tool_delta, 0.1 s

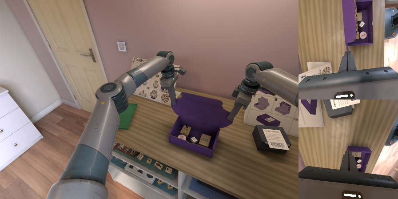R 339 585 552, -16 99 7, -54 -3 -84, 2. L 81 585 697, 14 99 -10, -43 -2 -90, 2. Base. Camera 755, -6 62 78, 99 10 0

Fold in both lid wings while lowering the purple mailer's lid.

R498512501506499524498 L502512500505501477498 B500500500
